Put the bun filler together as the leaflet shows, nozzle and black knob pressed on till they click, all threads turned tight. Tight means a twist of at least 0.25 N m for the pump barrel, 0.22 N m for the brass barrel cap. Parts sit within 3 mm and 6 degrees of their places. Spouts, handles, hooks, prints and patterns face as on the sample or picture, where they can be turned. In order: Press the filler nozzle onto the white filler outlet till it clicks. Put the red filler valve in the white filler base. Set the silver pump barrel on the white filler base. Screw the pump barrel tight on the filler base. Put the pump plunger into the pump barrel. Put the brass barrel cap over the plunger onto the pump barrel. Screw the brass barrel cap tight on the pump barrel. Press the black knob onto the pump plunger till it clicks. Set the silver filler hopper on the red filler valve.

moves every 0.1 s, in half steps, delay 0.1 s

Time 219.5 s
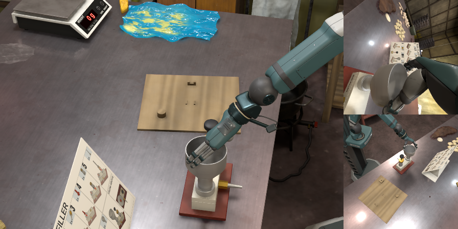C541 R521778533465589530432498427096t515485621i522610621m505609625e629685562

hold
R500502500t498507502i499495502m500491502
Rt499502501i500499501m500498501
Rt500499499i500501499m500501499
Rt501497498i500503498m500503498
Rt501496497i500506496m500506496
Rt505488492i500514490m500511490
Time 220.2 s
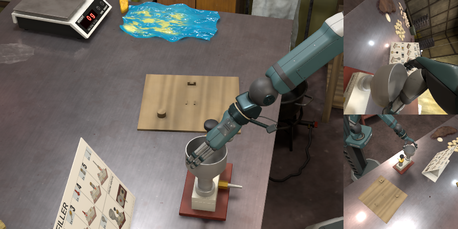C541 R521778533465589530432498427096t515482620i522613620m505612624e629685562

Rt501489494i499509494m500511491
Rt499493496i499504497m500507494
hold
hold
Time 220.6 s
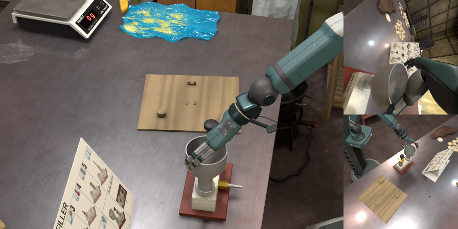C541 R521778533465589530432498427096t516471614i521622613m505623615e629685562

hold
R500498500m499500500
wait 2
R500496500
R500484500
